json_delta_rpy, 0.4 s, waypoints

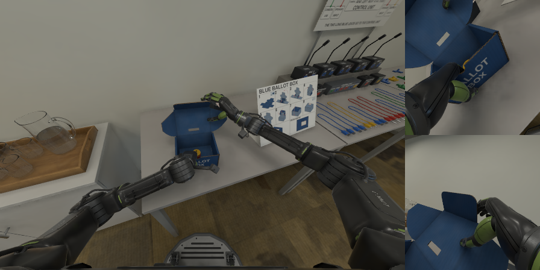R 611 -22 211, 36 84 -39, 34 27 90, 82, tips 16 -3 124, 20 96 125, 4 92 126, -12 93 122, -27 91 109. L 426 43 16, 7 0 -100, -100 3 -7, 0, tips 16 -40 124, 21 -53 124, 4 -50 124, -12 -48 121, -27 -49 108. Base. Head 0 46. Camera 101 -1 571, 69 0 -72, 0 -100 0

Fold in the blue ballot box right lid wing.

{"right": {"position": {"x": -12.7, "y": -13.7, "z": 10.2}, "rotation": {"roll": 1.5, "pitch": 5.0, "yaw": 2.4}, "grip": 0.83, "thumb": {"thumb_x": -1.7, "thumb_y": 3.0, "thumb_z": 0.3}, "index": {"index_x": 0.8, "index_y": -7.8, "index_z": 0.6}, "middle": {"middle_x": 0.0, "middle_y": -4.7, "middle_z": 0.0}, "ring": {"ring_x": 0.0, "ring_y": -4.7, "ring_z": -0.1}, "little": {"little_x": -0.6, "little_y": -9.7, "little_z": 1.2}}, "left": {"position": {"x": -3.7, "y": 1.7, "z": -12.8}, "rotation": {"roll": 0.8, "pitch": 1.1, "yaw": -0.3}, "thumb": {"thumb_x": 5.8, "thumb_y": -38.8, "thumb_z": -23.5}, "index": {"index_x": -1.4, "index_y": 19.6, "index_z": -10.0}, "middle": {"middle_x": 0.4, "middle_y": 9.5, "middle_z": -4.8}, "ring": {"ring_x": 0.5, "ring_y": 2.6, "ring_z": -1.3}, "little": {"little_x": 0.0, "little_y": 0.0, "little_z": 0.5}}, "base": {"forward": 0.1, "left": 0.0, "turn_left": 0.0}, "head": {"pan": -0.2, "tilt": 0.0}}
